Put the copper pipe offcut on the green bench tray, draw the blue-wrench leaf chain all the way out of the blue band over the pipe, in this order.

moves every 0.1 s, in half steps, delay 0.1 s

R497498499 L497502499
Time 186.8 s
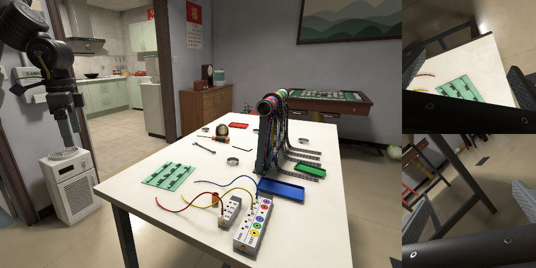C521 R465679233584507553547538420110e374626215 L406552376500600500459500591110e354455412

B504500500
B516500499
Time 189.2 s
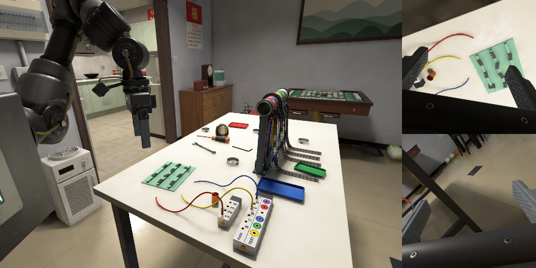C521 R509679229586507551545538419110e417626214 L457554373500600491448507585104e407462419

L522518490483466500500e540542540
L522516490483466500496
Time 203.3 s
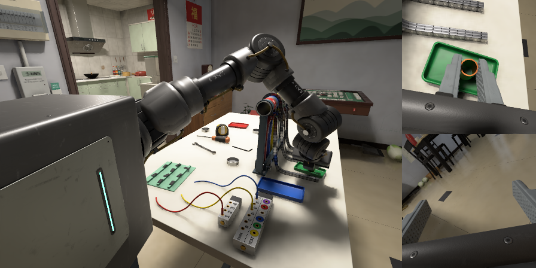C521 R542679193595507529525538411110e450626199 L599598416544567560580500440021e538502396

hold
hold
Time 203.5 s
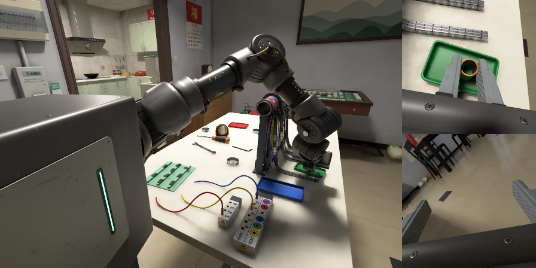C521 R542679193595507529525538411110e450626199 L599598415544567560580500440021e538503396

L498500501500500500515
hold
L500500500
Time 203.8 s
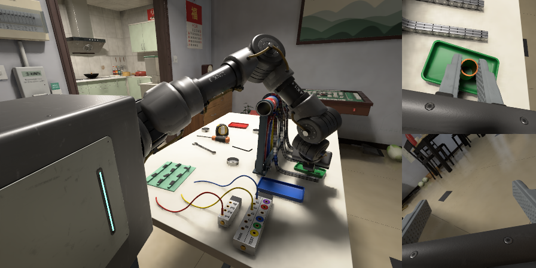C521 R542679193595507529525538411110e450626199 L599598415544567560580500440030e538503396

hold
hold
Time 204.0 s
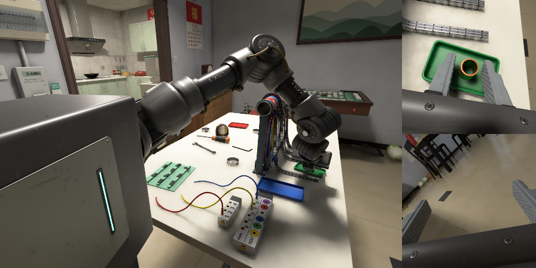C521 R542679193595507529525538411110e450626199 L599598415544567560580500440036e538503396

hold
L500478500
L503452501500502500500
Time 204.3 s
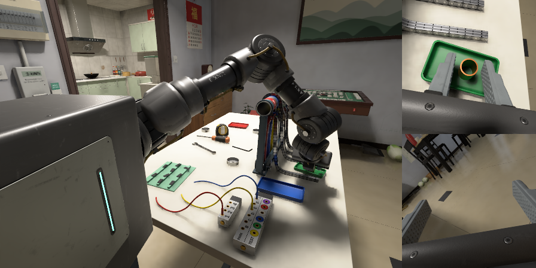C521 R542679193595507529525538411110e450626199 L599598415544567560580500440036e537502396

L514424500502508499500
L527406501501516497503
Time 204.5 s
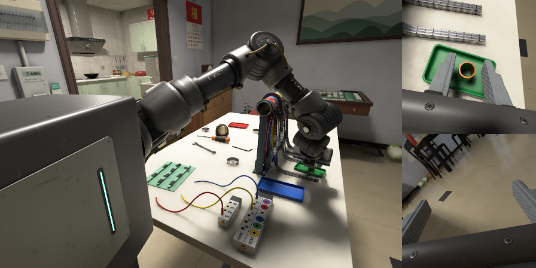C521 R542679193595507529525538411110e450626199 L600594415545567559580500440036e536500397

L539398500501524497500
L546394500501528497500
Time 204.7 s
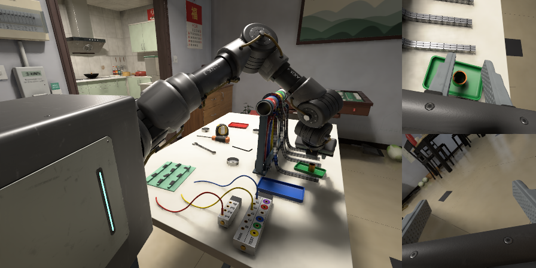C521 R542679193595507529525538411110e450626199 L602584415548566557577500436036e532495399

L543392502501530497500
L535392505501530497500
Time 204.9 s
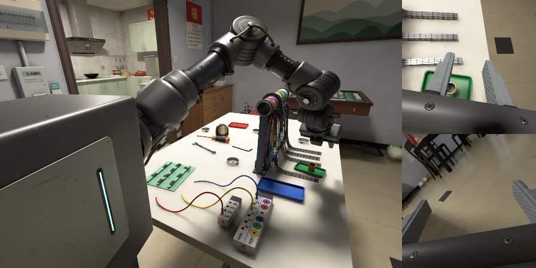C521 R542679193595507529525538411110e450626199 L607573415554566552569499428039e526490402

L525390512501528497500
L514390517501528497504
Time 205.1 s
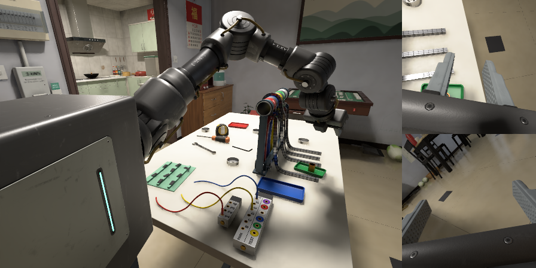C521 R542679193595507529525538411110e450626199 L612559416562565544559499419039e516484407

L499390520501530497500
L485392525499530496500
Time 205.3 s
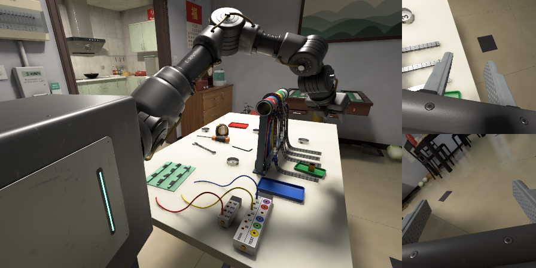C521 R542679193595507529525538411110e450626199 L613550418565565539553498415043e513483409

L471398532499528496500
L457404537501528497503
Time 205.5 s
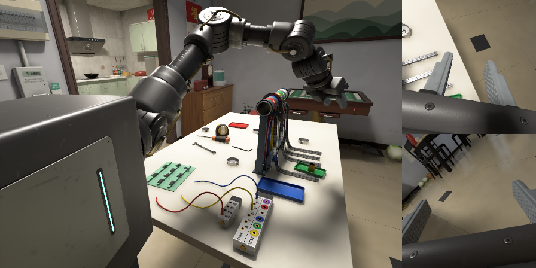C521 R542679193595507529525538411110e450626199 L611539420570564532543498410043e504482414

L444418539501526497500
L430426543501526497500e412524552
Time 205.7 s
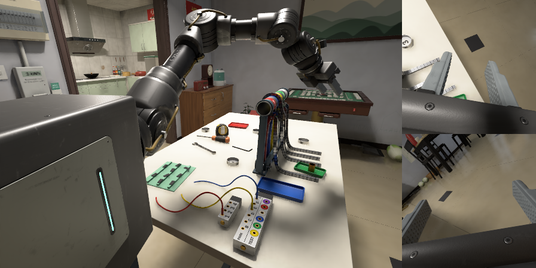C521 R542679193595507529525538411110e450626199 L607528424574563524533497406046e495482419

L420442546501526497500
L414454548501526497504
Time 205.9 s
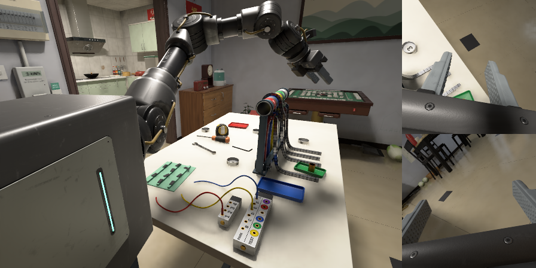C521 R542679193595507529525538411110e450626199 L600520428576562517524497403046e486484424

L408470547502526499500
L401480547502526499500
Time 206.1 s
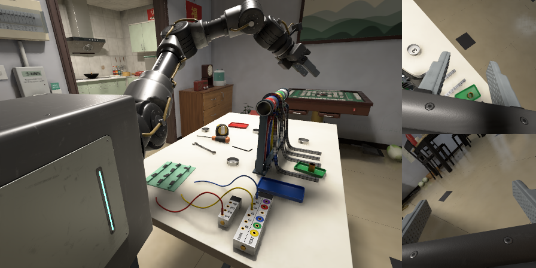C521 R542679193595507529525538411110e451625199 L591515433579561510514497401050e476488429

L397496545502524499500
L397510545499524498504
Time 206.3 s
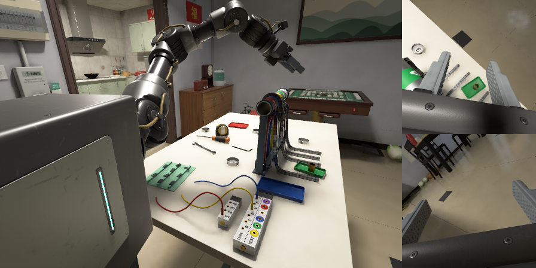C521 R542679193595507529525538411110e451625199 L578513439580560500502498400050e462495434

L401528540499524498500
L404544537500524500500
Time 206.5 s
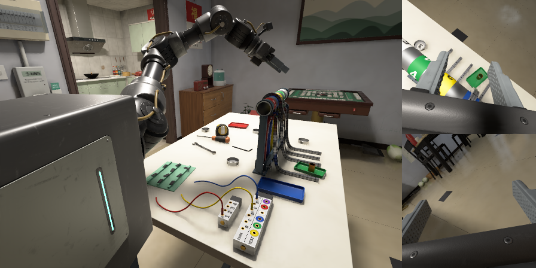C521 R542679193595507529525538411110e451625199 L570514442580559495495498400054e458498435

L411562530502524499500
L418576525502524499500
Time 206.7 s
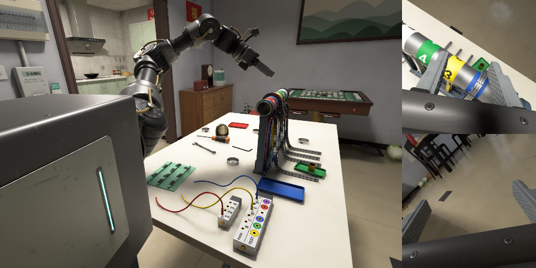C521 R542679193595507529525538411110e451625199 L560518446580558487486498401054e450504436

L433590515500524500500
L450600508500524500500
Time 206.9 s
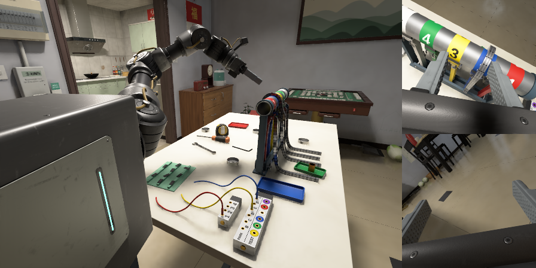C521 R542679193595507529525538411110e451625199 L551525448580557481477499403054e442510437

L469608497502524499500
L482610491502522499500
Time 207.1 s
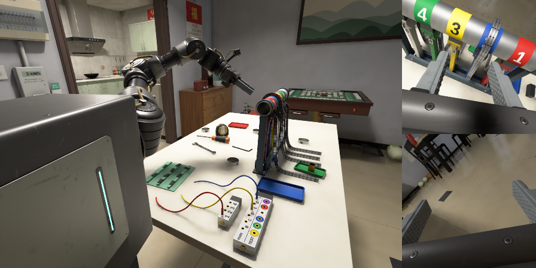C521 R542679193595507529525538411110e451625199 L546536449578557474469499405054e438516437

L495608486500522500500
L503598483499520498500
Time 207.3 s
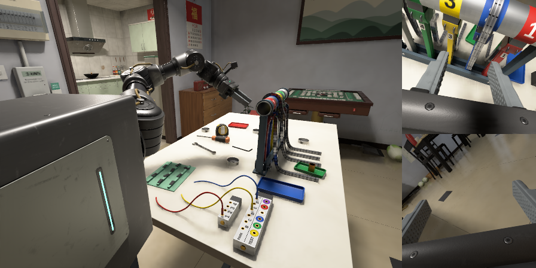C521 R542679193595507529525538411110e450625199 L544547448576557468461500408054e436521438

L507574485500514500500
L505548489502510499500
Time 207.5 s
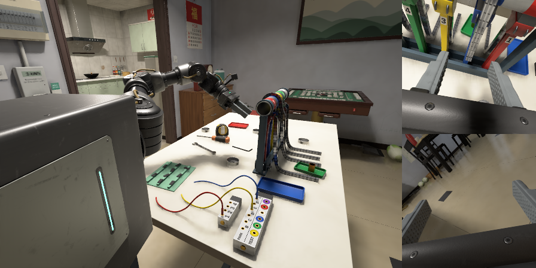C521 R542679193595507529525538411110e450625199 L544558447574556462454500411054e437525439

L501522494
L499508498500502500500
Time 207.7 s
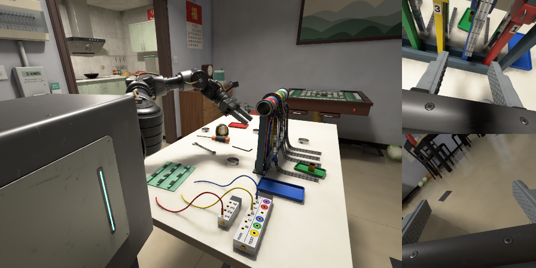C521 R542679193595507529525538411110e451625199 L545564445572556459451500413054e438527439

hold
hold
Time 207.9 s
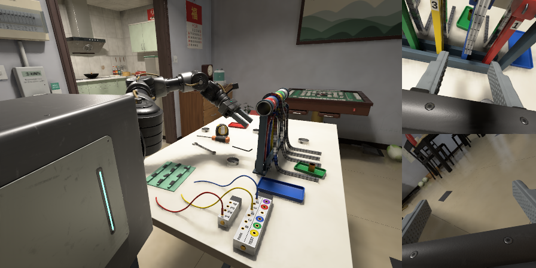C521 R542679193595507529525538411110e451625199 L544565445572556459450500413054e438527439

L518506490500500500493
L537514479500500500483
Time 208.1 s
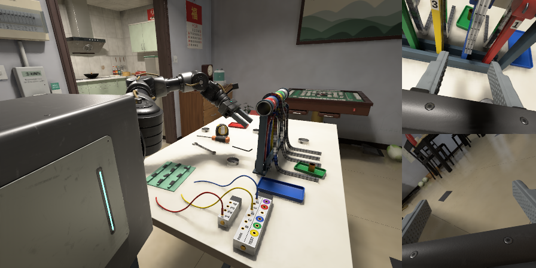C521 R542679193595507529525538411110e451625199 L545565445572556459450500413054e439528439

L548522471e533524509
L548526471500498500492
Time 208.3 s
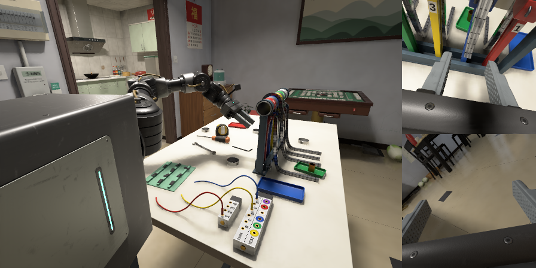C521 R542679193595507529525538411110e450626199 L549567442572556458450500414037e442530440

L539526475
L531522481
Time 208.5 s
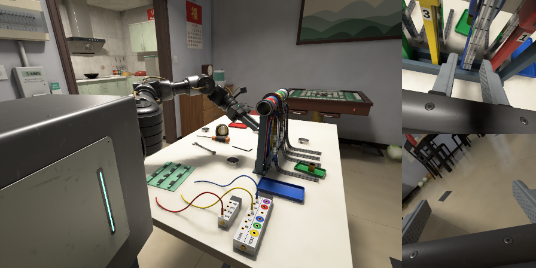C521 R542679193595507529525538411110e450626199 L553569440572556459450500413030e444531441

L518512490500500500500
hold
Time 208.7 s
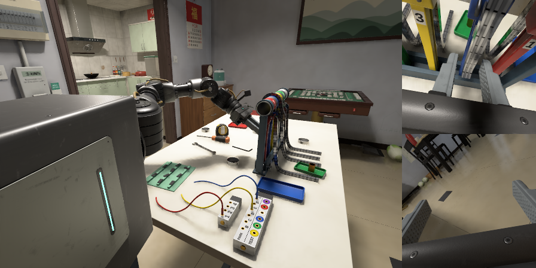C521 R542679193595507529525538411110e450626200 L557572438572556459450500413030e447533441

hold
L499498498500500500470
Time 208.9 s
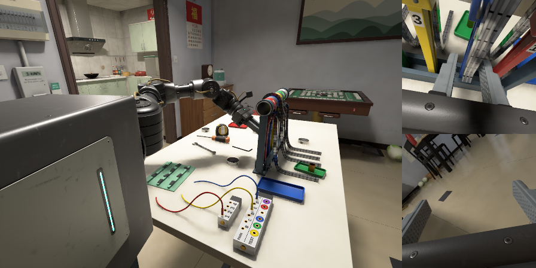C521 R542679193595507529525538411110e450626200 L558572438572556459450500413030e447533441

hold
L500500500
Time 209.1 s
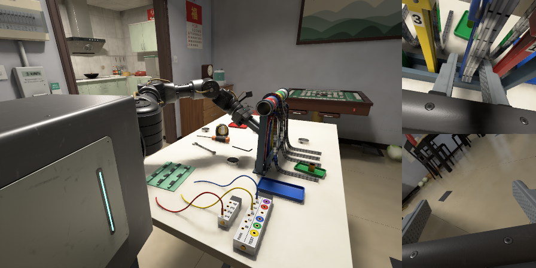C521 R542679193595507529525538411110e450626199 L557572438572556459450500413030e447533441

hold
hold
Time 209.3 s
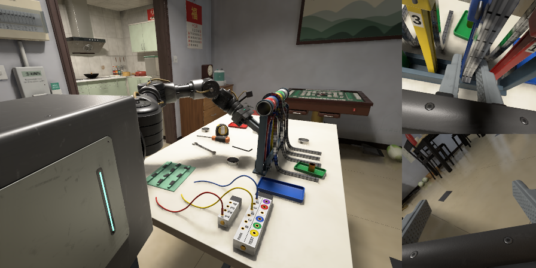C521 R542679193595507529525538411110e450626199 L557572438572556459450500413011e447533441

hold
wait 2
L486486507
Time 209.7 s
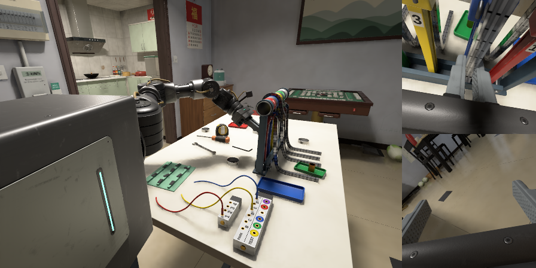C521 R542679193595507529525538411110e450626199 L557572438572556459450500413010e447533441

L470468516
L458446524499500498500
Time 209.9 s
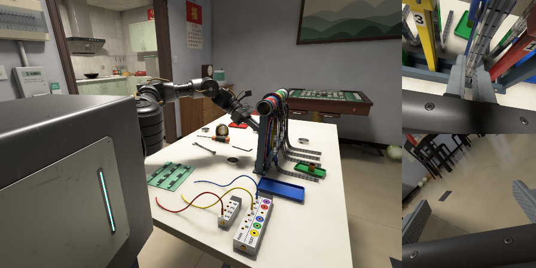C521 R542679193595507529525538411110e450626199 L555569439572556459450500413010e445531441

L458426524
L471408515499500498500e484464494
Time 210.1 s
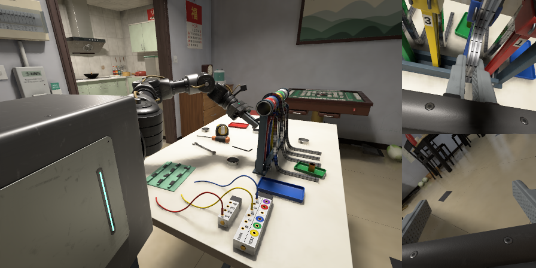C521 R542679193595507529525538411110e450626199 L550562442572555459450500413010e442528440

L489392505499502498500e501458497
L502386499e513452498
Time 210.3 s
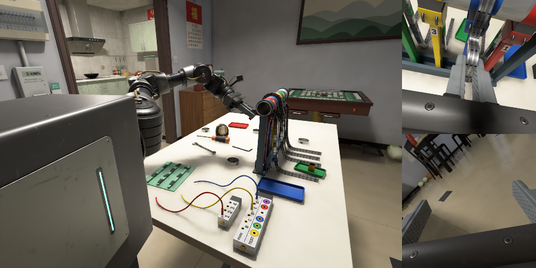C521 R542679193595507529525538411110e450626199 L548554443573555459451500413010e441526440

L505382497
L508382494499500498500
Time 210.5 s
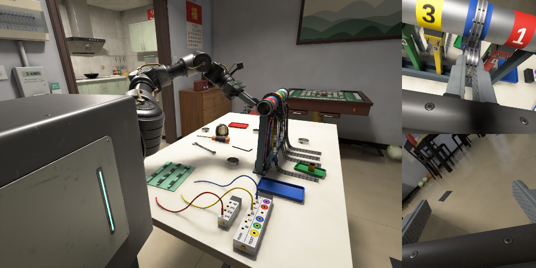C521 R542679193595507529525538411110e451626199 L549542443573555458450500413010e442520439

L512384492
L526390485
